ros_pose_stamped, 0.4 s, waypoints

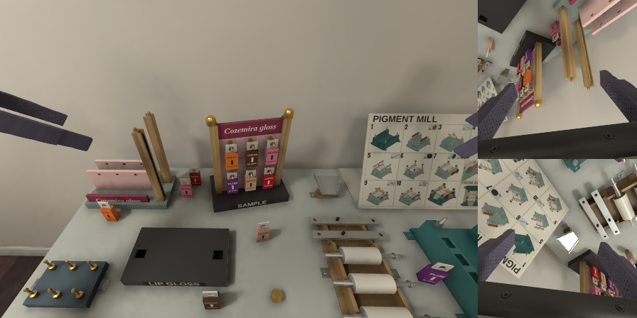R 508 -481 330, 29 19 -94, -70 71 -7, 128. L 495 308 358, 48 -49 -73, 68 73 -4, 128. Base. Head -1 40. Camera 155 -1 569, 76 -1 -65, -2 -100 0
right_pose: {position: {x: 0.5085, y: -0.4812, z: 0.3298}, orientation: {x: -0.377, y: 0.910, z: 0.033, w: 0.171}}
right_gripper: {position: 0.1280}
left_pose: {position: {x: 0.4948, y: 0.3078, z: 0.3581}, orientation: {x: 0.330, y: 0.868, z: -0.154, w: 0.337}}
left_gripper: {position: 0.1280}
base: {forward: 0.0000, left: 0.0000, turn_left: 0.000}
head: {pan: -0.018, tilt: 0.703}

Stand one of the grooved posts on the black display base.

right_pose: {position: {x: 0.5081, y: -0.4810, z: 0.3300}, orientation: {x: -0.382, y: 0.908, z: 0.035, w: 0.172}}
left_pose: {position: {x: 0.4942, y: 0.3078, z: 0.3585}, orientation: {x: 0.330, y: 0.868, z: -0.153, w: 0.338}}
base: {forward: 0.0014, left: -0.0001, turn_left: -0.208}
